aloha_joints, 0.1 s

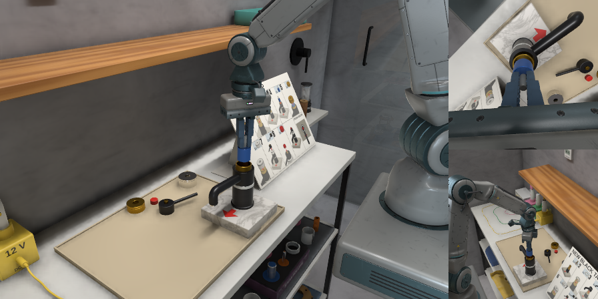R joints -40 15 -29 119 10 48 40, 456 99 1020, 0 0 -100, 58 82 0, 9. Torso joints 539. Base. Camera 38 789 1378, 52 -74 -43, -82 -57 0
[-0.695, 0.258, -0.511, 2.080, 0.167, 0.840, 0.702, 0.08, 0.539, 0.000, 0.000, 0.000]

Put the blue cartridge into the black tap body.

[-0.689, 0.271, -0.506, 2.089, 0.177, 0.820, 0.693, 0.00, 0.539, 0.000, 0.000, -0.001]
